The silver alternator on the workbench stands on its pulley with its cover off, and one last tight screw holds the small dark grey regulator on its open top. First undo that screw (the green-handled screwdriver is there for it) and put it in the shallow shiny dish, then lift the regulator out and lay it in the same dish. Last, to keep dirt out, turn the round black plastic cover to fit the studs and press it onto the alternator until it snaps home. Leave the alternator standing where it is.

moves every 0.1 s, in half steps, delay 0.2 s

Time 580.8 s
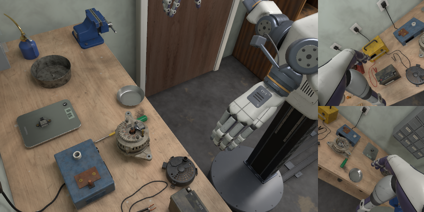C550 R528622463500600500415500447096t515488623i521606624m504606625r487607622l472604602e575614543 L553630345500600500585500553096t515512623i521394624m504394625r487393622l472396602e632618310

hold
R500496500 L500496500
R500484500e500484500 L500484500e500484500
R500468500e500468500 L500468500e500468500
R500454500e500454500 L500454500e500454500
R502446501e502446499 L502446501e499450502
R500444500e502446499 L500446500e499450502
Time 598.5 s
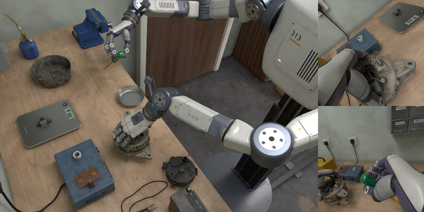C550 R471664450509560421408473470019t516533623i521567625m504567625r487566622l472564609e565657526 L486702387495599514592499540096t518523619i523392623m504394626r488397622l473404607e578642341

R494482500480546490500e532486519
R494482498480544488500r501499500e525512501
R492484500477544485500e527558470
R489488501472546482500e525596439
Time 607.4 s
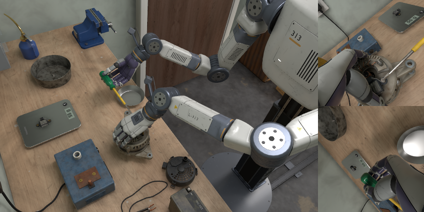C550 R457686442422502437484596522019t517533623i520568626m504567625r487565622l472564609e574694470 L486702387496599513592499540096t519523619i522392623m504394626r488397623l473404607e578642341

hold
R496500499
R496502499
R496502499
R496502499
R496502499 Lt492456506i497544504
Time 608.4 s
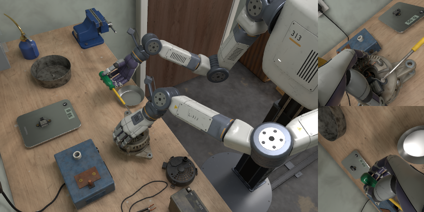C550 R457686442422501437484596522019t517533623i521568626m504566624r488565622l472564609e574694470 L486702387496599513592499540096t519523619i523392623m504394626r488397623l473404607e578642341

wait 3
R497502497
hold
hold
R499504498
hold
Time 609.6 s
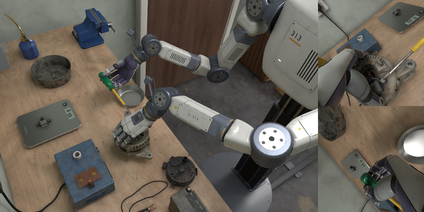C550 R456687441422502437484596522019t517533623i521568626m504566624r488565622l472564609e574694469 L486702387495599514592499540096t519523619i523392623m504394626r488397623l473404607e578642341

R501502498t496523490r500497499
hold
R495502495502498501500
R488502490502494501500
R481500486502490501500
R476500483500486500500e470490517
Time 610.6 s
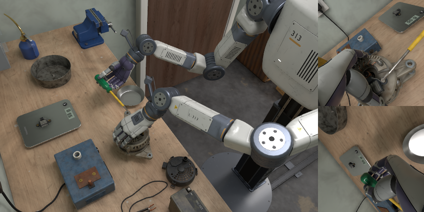C550 R452687437429502430482596520019t517533623i521568625m504566624r487564622l472564609e567692472 L486702387495599513591499541096t519523619i523392623m504394626r488397623l473404607e578642341

R476502475500484500500
R476502473499484502500
R479502471500484500500 L502514501499506502500
R479502469500484500500
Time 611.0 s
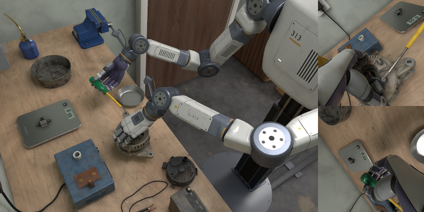C550 R448687434437502423480596518019t517533623i522568625m504566624r487565622l472564609e560689473 L486702387495599513591499542096t524523619i521392623m503395626r488398623l473404607e578642341

R478502467500484500500 Lt485455505m505526499r502508501
R479504465500484500500
R481504464502484501500 Lt481455505i502544504
R484504462502482501500 L499514504
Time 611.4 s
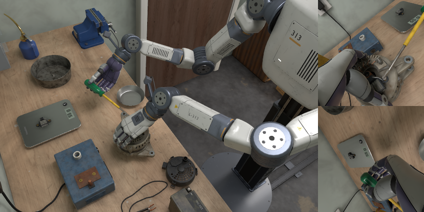C550 R444687430444502417479596516019t517533623i522568625m504566624r487565622l472564609e556687473 L487702386495599513590499543096t529522619i519392623m502395626r488399623l473404607e578642341

R484504462500482500500 Lt479454505r503508501
R484504460500482500500
R484506460500482500500
R487504459500482500500 Lt478454505i501542504m506526499
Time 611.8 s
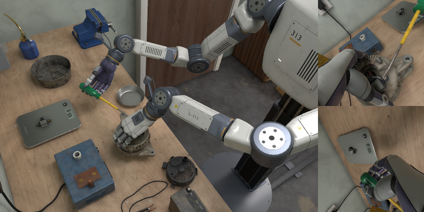C550 R441687425453502412477596515019t518533623i522568625m504566624r487565622l472564609e549684472 L487702386495599513590499544096t530521619i520393623m502395626r488399623l473404607e578642341

R487504459500484500500
R488504459500484500500t494523490r500498500
R488506461500482500500 Lt479453505
R489504464500482500500
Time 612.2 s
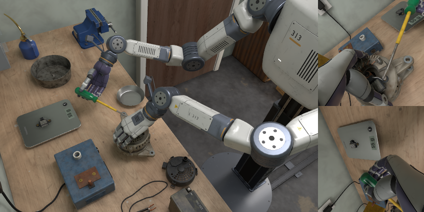C550 R438687419464502407475596512019t517533623i522568625m504566624r487565622l472564609e542679469 L487702386495599513590499543096t527521619i522393623m504395626r489398623l473404607e578642341

R489504464500484500500m501491497r500497499
R489502466500484500500 Lt484454505i497540504
R488502470500484500500
R487500472500486500500 Lt489455505m501527500r499512502
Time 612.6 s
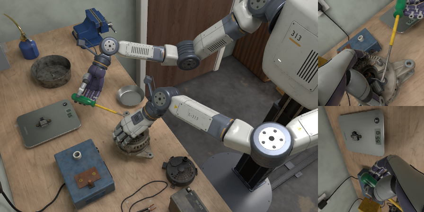C550 R436687412475502403474596508019t517533623i521568625m504566624r487564622l472564609e536674466 L486701387496599514591498541096t516522619i526394623m506394625r491396622l473404607e578642341

R489502472502486501500
R492502471501486502500 Lt493455506
R493500473501488502500
R495500480500490500500 Lt495456506i495539503m501528500r499513503
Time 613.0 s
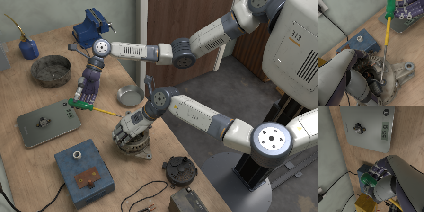C550 R435687407484502401474596506019t517533623i522568625m505566624r487564622l472564609e532670463 L486701388496599514592498540096t512522619i526394624m506393625r491395622l473404607e578642341

R497502489
Lt497456506r498513503
hold
Lt498457506i495539503
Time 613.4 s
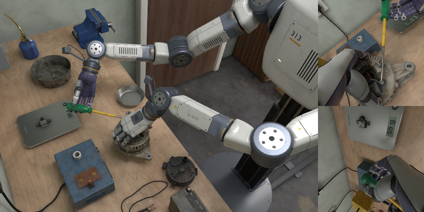C550 R434687403491501400474596504019t517533623i522568625m505566624r487564622l472564609e529666461 L486701387496599514592498540096t513522619i526395624m506394625r490396622l473404607e578642341

hold
Lt499457506i495539503m500528500
hold
R498504499
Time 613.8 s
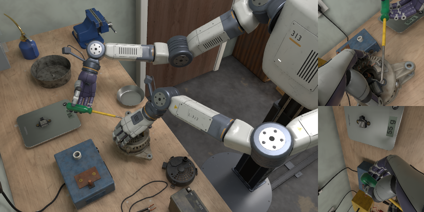C550 R434687403491502400474596504019t517533623i522568625m505566624r487564622l472564609e529666461 L486701387496599514592498539096t515523619i525395624m506394626r489396623l473404607e578642341

hold
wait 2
R497500495501498502500
R496498491501496502500
R496494486499494502500
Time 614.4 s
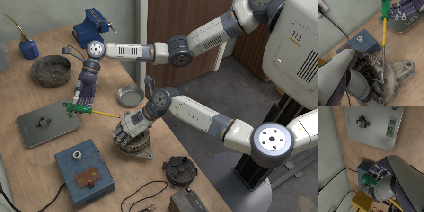C550 R434687403491502400474596504019t517533623i522568625m505566624r487564622l472564609e528666461 L486701387496599514592498539096t517523619i524395624m504395626r488397623l473404607e578642341

R494490484500492500500 Lt497457506i496540503r501510502
R495488482500492500500
R495488482500492500500
R497490482500492500500
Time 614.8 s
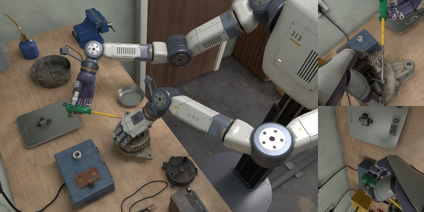C550 R434686400495502400473596503019t516533623i522568625m505566624r487565622l472564609e526663459 L486701387496599514592499540096t518523619i523395624m504395626r488397623l473404607e578642341

R497488482500492500500
R496490484499492502500
R497494489
R498498493500498500500
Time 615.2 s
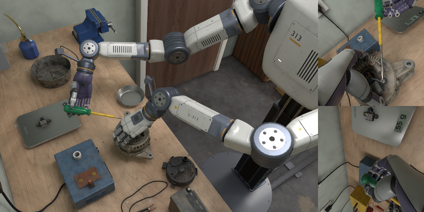C550 R434683397501502400473596501019t515533623i522567625m505566625r487566623l472564609e523659456 L486701387496599514592499540096t519523619i523395624m504395626r488398623l473404607e578642341

hold
Lt494456506m503527499
hold
hold
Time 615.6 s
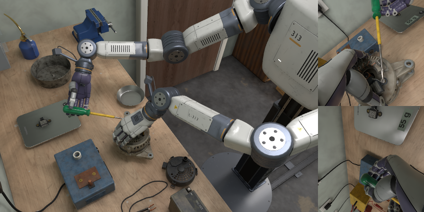C550 R434682396503501400473596501019t515533623i522567625m505567625r487566623l472564609e522658456 L486701387496599514592499540096t519523619i523395624m504395626r488398623l473404607e578642341

R498502514500508500500 Lt496478507i498520504m502514501r501505501
R500500529500516500500 Lt501500500i500500501m499500500r500500501
R502494544500522500500 Lt500502499i500498499m500498499r500498499l500498499
R506486547500524500500t498524490r501496499 Lt500503499i500497498m500495498r500495498l500496498
R508480546499522502500 Lt498506496i499492494m500489493r500489494l500488493
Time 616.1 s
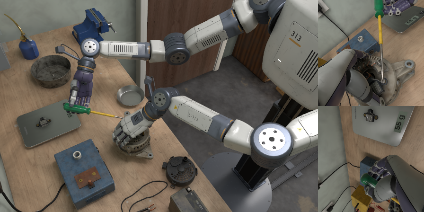C550 R434682401494502400473596503019t515533623i522567625m505567625r487566623l472564609e526664460 L486702387495599513592499540096t521526617i524391623m504393625r488397624l473404606e578642341

R510474540498520506500e533536538 L501506498t500509492i498485488m500487490r500487492l499478485
R513466535501518513500 L499496496t498509491i497484487m500488491r499486491
R519456530503516518500t500524490i499487496 L502484494t494503494i498494496m500494496
R527442524506512524500 L510474488501498502500t492498498i499501502r499495496
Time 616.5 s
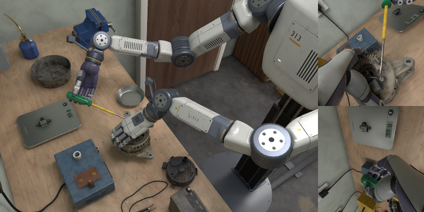C550 R435677409480502402470595508019t513532623i522566625m505567625r487568623l472564609e534672467 L487703387495599513592500540096t521534611i522377612m504380616r488383615l472386595e578642340

R531432515508510531500 L521474477505494504500t496495503i500504504r500498498
R538428506511508536500t502524490i499487496 L534482460511488505500t500496504
R541428501510506538500 L545496442515484506500t501498503i500505504m500505504r500504503l500505504
R546430498512506539500 L551512435515484506500t501494506i500505504e551520421
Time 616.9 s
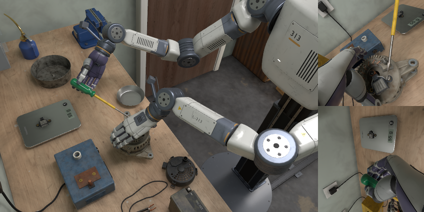C550 R440666413472502404455588515019t513533623i522566625m505567625r487567623l472564609e539676471 L489698384493599515591500542096t514531610i521378613m504378615r487378611l472383592e580641336

R549434495513506537500 L550522441513488506500t500490507i500510507m500510507r500509507l500509507e552520431
R554440494511506536500 L542532452507492504500t500490506i500513508m500513507r500511507l500510507e545522450
R556444493511504536500 L534538462t500492504i500514507m500513506r500512506l500512507e539522465
R560452487512504539500 L524540473502498501500t500493504i500515505m500512503r500513504l500509505e526520480
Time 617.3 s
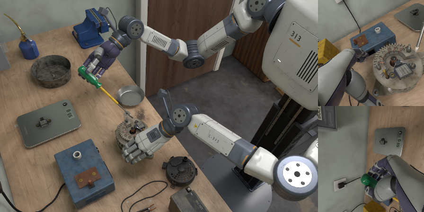C550 R449652412467503406436572525019t514533623i521567625m505567625r487567623l472564609e545680475 L498701372486596523586500551096t515523618i521385619m504386621r487384617l473393600e589645321

R561456482512502539500t503524490 L513534485t500493503i500512502m500511501r500511502l500509504
R565464476513500537500 L506528493t500486503i500512500m500512500r500513501l500508503
R567466475515500537500 L503520497t500488502i500511500m500512500r500511500l500509503
R568472473515500537500 L502516501t500491501i500511500m500512500r500511500l500509501
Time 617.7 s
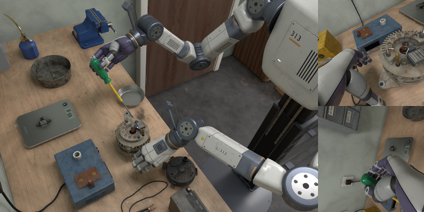C550 R461643410464502407420551532019t515532623i521567625m505567625r487567623l472564609e552684477 L502708367485596524585500552095t515513623i521404626m504402625r488400622l472406607e595649316

R570478472513500537500 L499516502t500486500i500511500m500512500r500511500
R573484470513498537500 L496516505t500487500i500504500m500505500r500510500l500504500
R573488470513498537500e551520504 L496516507t500487500i500505500m500505500r500504500l500504500
R565492475514500533500e548518505 L496516507t500496501m500502500r500505500l500503500
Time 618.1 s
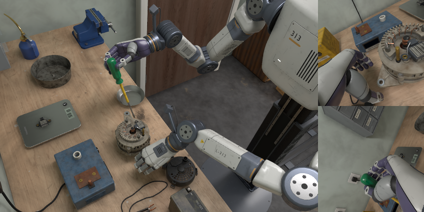C550 R475638404463503407410525536019t515532623i521567625m505567625r487566623l472564609e560689476 L502711367486596524585500552064t515497624i521418625m504417625r488415622l473416609e595651317

R558498477510500530500 L496516507t501483499i500512499m500507499r500505500l500504500
R542500483507500521500t503525490 L496514507t500496500i500504500m500504500l500502500
R526502489504500514500 L496514505t501495500i500503500m500502500r500505500l500504500
R512500495 Lt500502500i500497500m500501500r500501500l500501500
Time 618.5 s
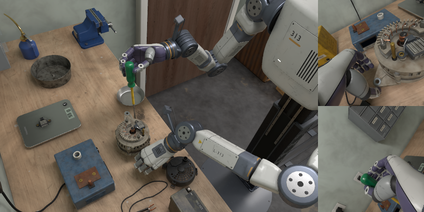C550 R487636399463503407407502537019t515532623i521567625m505567625r487566623l472564609e570692477 L502714369486596524585500552044t515483625i521426625m504422625r488422622l472421609e595653319

Ll500499500
hold
Ll500499500
hold
hold
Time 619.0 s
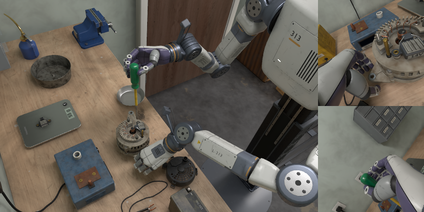C550 R490636398463502407407498537019t516532623i521567625m505566625r488565623l472564609e574693476 L501716369486596524585500552044t515483624i521424625m504424625r488424622l472421609e595654320

hold
hold
hold
R502498501
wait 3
R503504497500508500500
R508506494500516500500e525512463
R508508494500514500500e517508476 L500500500
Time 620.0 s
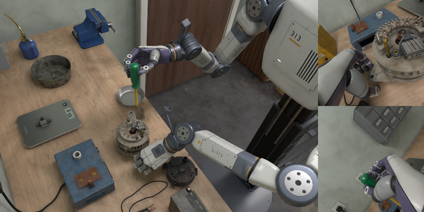C550 R490636398463502407407498537019t516532623i521567625m505566625r488565623l472564609e574693476 L501716369485596524585500552044t515483624i521424625m504424625r488424622l472421609e595654320

R505506497500508500500e504500501
hold
hold
R500502500
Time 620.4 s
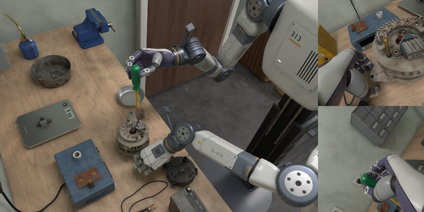C550 R491638397455503411411498545019t516532623i521567625m505566625r488565623l472564609e577695472 L501716369485596524585500552044t515483624i521424625m504424625r488424622l472421609e594653320

hold
hold
hold
hold
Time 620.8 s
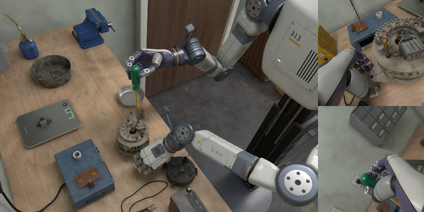C550 R491638397455503411411498545019t516532623i521567625m505566625r488565623l472564609e577695472 L501716369486596524585500552044t515483624i521424625m504424625r488424622l472421609e594654320

R498500499
hold
hold
R501500498
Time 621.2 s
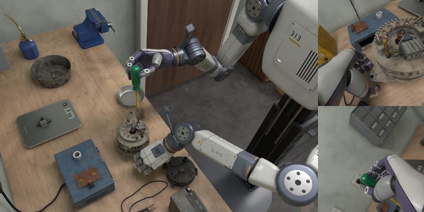C550 R491638398455503411411498545019t516532623i521567625m505566625r488565623l472564609e577695472 L501716369486596524585500552044t515483624i521424625m504424625r488424622l472421609e594654320

hold
R500502500
R500506500
R500508500
hold
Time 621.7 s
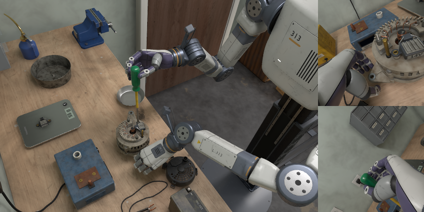C550 R491638397455503411411498545019t516532623i521567625m505566625r488565623l472564609e577695472 L501716369486596524585500552044t515483624i521424625m504424625r488424622l472421609e594654320

hold
R498500499500490500500
R496500501500480500500
R491502502500466500500
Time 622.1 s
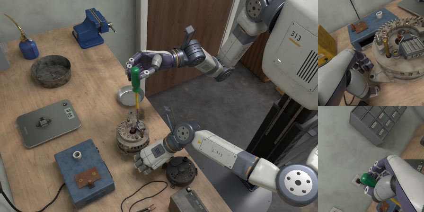C550 R491639397456502410410498544019t517532623i521567625m505566625r488565623l472564609e577695474 L501716369485596524585500552044t515483624i521424625m504424625r488424622l472421609e594654320

R489502501500458500500
R490500499500452500500
R490500497500450500500e413390636
R491500495500450500500
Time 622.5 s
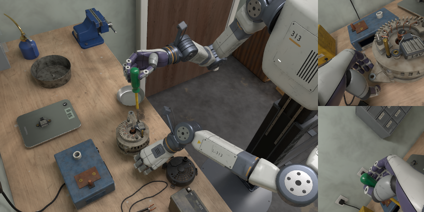C550 R490639396478502402402498522019t517532623i521567625m505566625r488565623l472564609e565685494 L501716369485596524585500552044t515483624i521424625m504424625r488424622l472421609e594654320

R491500495501452498500
R492500498501464498500
R493500502502478501500
R499500498500484500500
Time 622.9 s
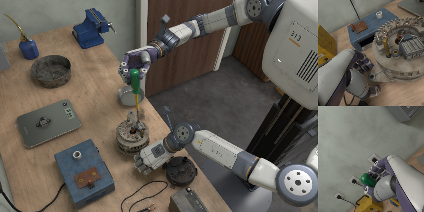C550 R490639395508502400400498492019t517532623i521567625m505566624r488565623l472564609e551664512 L501716369485596524585500552044t515483624i521424625m504424625r488424622l472421609e594654320

R502500494500486500500
R498500499500488500500
R497500497500488500500
R496500499500488500500
